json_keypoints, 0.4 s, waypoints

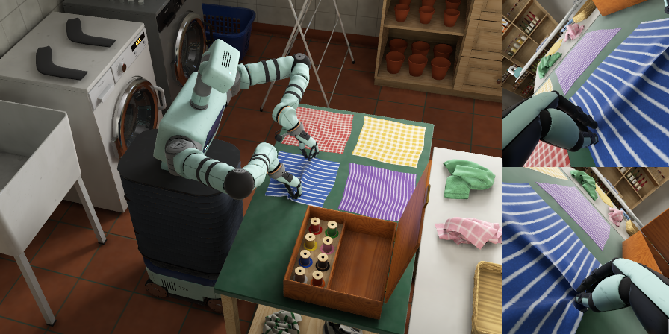R 482 -102 13, 0 0 -100, 100 -7 0, 0, tips 13 41 103, 17 52 105, 3 47 104. L 492 103 19, 1 0 -100, -100 5 -1, 5, tips 11 -32 105, 20 -47 107, 3 -51 106. Base. Camera 851 -1496 1550, -25 67 -69, 95 30 -5
{"right": {"points": [482.5, -102.9, 132.5, 472.2, -101.6, 12.6, 492.2, -103.1, 12.5], "thumb": [12.6, 40.7, 103.2], "index": [17.2, 51.7, 104.6], "middle": [3.4, 47.5, 104.5]}, "left": {"points": [490.3, 103.5, 138.6, 479.6, 103.7, 18.4, 504.5, 102.3, 18.8], "thumb": [10.9, -31.7, 104.7], "index": [20.0, -47.4, 107.0], "middle": [2.8, -51.1, 106.4]}, "base": [0.0, 0.0, 0.000]}

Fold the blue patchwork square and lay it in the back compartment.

{"right": {"points": [482.9, -103.4, 131.4, 472.4, -102.0, 11.5, 492.4, -103.5, 11.4], "thumb": [15.9, 62.9, 90.5], "index": [16.7, 36.9, 99.1], "middle": [4.3, 39.4, 101.2]}, "left": {"points": [489.9, 103.6, 138.6, 455.5, 104.9, 18.0, 528.0, 101.0, 19.2], "thumb": [11.9, -6.7, 103.7], "index": [18.3, -71.5, 105.9], "middle": [3.4, -72.0, 105.5]}, "base": [0.0, 0.2, 0.000]}
